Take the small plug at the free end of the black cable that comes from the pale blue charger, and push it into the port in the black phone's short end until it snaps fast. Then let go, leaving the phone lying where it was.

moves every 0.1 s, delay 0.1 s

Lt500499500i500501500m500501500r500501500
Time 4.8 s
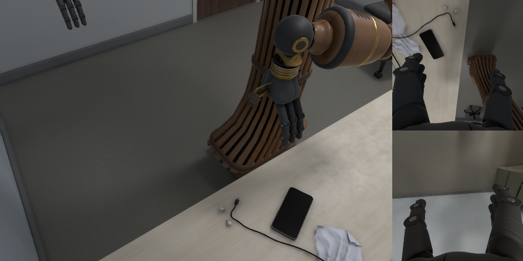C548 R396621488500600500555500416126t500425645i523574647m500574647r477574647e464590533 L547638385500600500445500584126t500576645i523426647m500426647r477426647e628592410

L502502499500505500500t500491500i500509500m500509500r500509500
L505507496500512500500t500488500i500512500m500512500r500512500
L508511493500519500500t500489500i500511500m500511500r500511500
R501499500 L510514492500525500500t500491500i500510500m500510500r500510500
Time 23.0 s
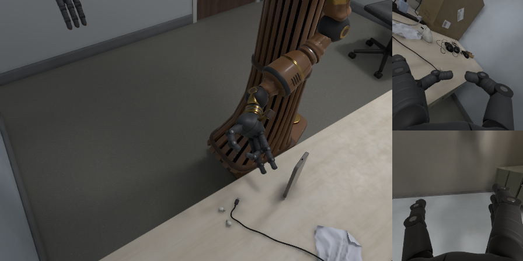C548 R396621488500600500555500416126t500425645i523574647m500574647r477574647e464590533 L531676385462509408419448528023t500522629i523401632m500481630r477401633e614629482

L491499494500517495500r500496496
L492499494500517495500m500499500
L492499494500517494500
L493500494500517493500
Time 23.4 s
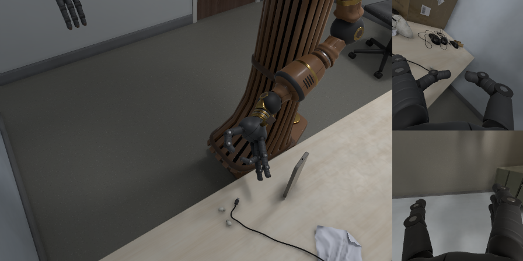C548 R396621488500600500555500416126t500425645i523574647m500574647r477574647e464590533 L527676383443513419424454546024t500522629i523401633m500480631r477398629e622627473

L494500493500516492500
L495501493501516491500
L495501493502515490500
L495502493502515490500
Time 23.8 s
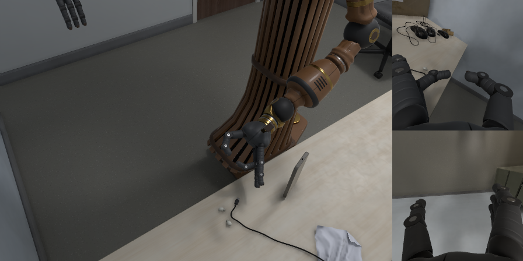C548 R396621488500600500555500416126t500425645i523574647m500574647r477574647e464590533 L524677380428523435431463563024t500522629i523401633m500480631r477397629e628624463

L495502492502514489500
L497503491502512487500
L497503491503512487500
L498504492504511486500
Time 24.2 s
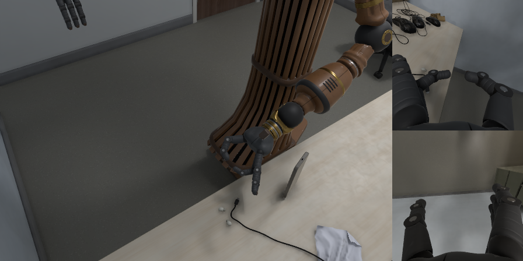C548 R396621488500600500555500416126t500425645i523574647m500574647r477574647e464590533 L522679377422541453441474576024t500522629i523401633m500480631r477397629e631620452

L499506492504509485500
L500508491505507485500
L501508490506505484500
L503510491507502483500
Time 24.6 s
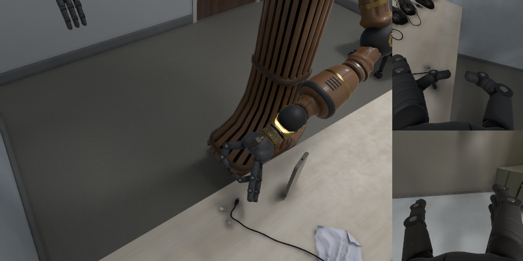C548 R396621488500600500555500416126t500425645i523574647m500574647r477574647e464590533 L523683373430562464443482580024t500522629i523401633m500480631r477397629e629618443

L504511491508500483500
L504511492508498484500
L505511493508496485500
L505513494508494485500
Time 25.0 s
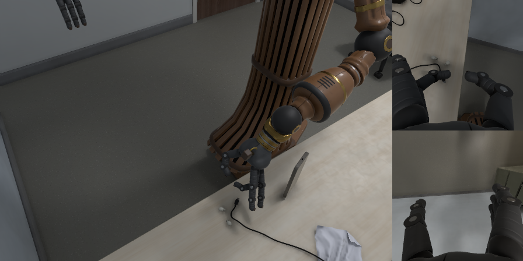C548 R396621488500600500555500416126t500425645i523574647m500574647r477574647e464590533 L525688370446578470437486576024t500522629i523401633m500480631r477397629e622619438

L505513495509493486500
L505512495509492487500
L505512496509491487500
L504511497509491487500
